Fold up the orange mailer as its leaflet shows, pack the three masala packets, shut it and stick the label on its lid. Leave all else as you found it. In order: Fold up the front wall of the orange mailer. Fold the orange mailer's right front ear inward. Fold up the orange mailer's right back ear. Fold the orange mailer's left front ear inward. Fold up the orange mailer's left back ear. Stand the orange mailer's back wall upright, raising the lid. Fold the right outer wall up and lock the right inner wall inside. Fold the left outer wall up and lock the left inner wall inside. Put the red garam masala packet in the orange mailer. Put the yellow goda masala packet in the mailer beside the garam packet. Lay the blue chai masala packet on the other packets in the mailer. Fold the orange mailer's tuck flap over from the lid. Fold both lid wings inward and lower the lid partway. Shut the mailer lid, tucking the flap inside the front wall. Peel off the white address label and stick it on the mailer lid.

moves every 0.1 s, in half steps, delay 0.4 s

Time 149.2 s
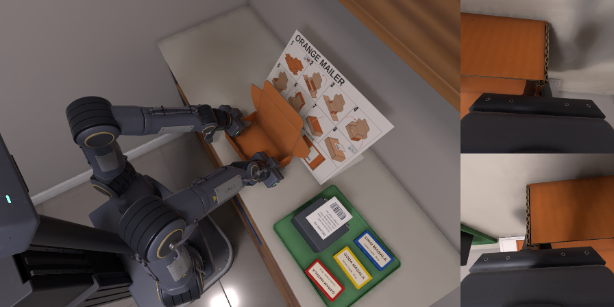C566 R535712327555575535447500585009e461617264 L508709372558573536447499585008e421617320

L499508502497500500509
L500514500
L499520502499498502509
L499524502
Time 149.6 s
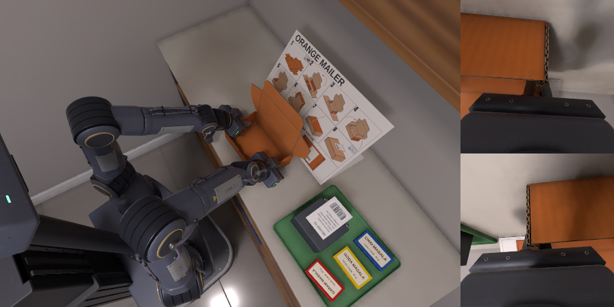C566 R535712327555575535447500585009e461617264 L508709372558573537447499585008e421617320

L499524502
L498526503
L499528504
L499530504502502497509
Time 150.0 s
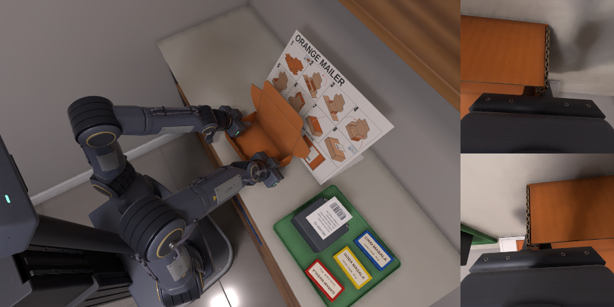C566 R535712327555575535447500585009e461617264 L508711372558573536447500585009e422618321

L499534504
L499536507
L499538507
hold
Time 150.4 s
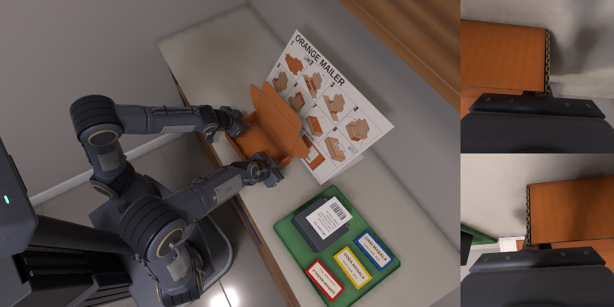C566 R535712327555575535447500585009e461617264 L508712372556575535447501585010e423618322

L499538507
hold
L499538507506500492500
L499536507
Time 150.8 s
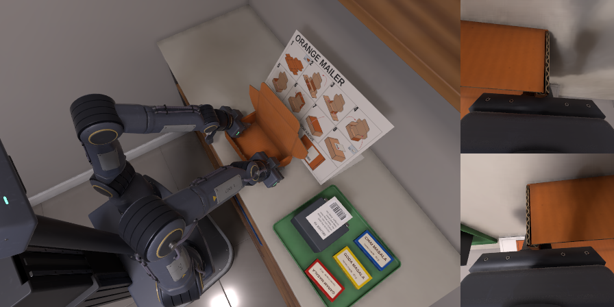C566 R535712327555575535447499585009e461617264 L508713372555576534447501585010e423618323

L501524506
L502512504
L502510504
L502510504
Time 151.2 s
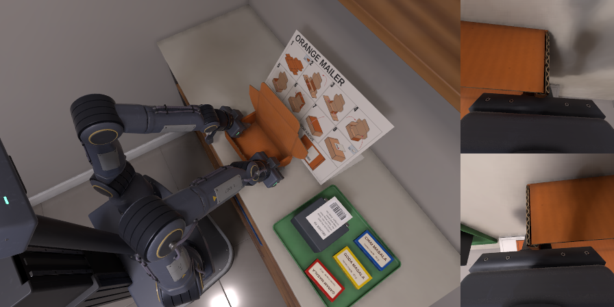C566 R535712327555575535447500585009e461617264 L508713372555576534447501585010e423618323

hold
hold
R500504500502500497519 L500508503504500495518
R500498500 L500502503
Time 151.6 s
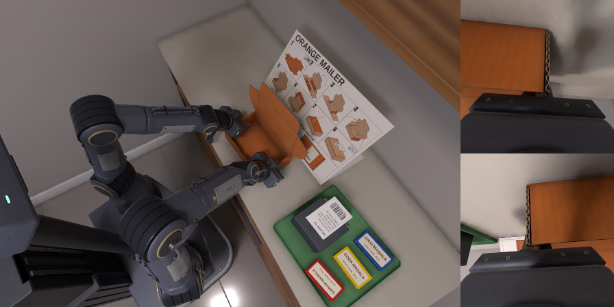C566 R535712327555575535447500585009e461617264 L508712372556575535447500585010e423618322

R500492500 L500494503
R502484501 L500490503
R500488500 L500490503
hold
hold
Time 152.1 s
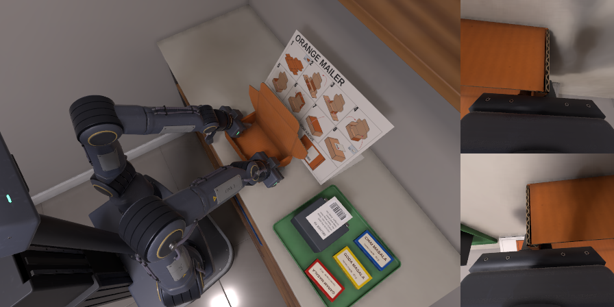C566 R535711327556575536447499585024e461617263 L508712372557574536447500585028e422618321

hold
L498500499
hold
hold
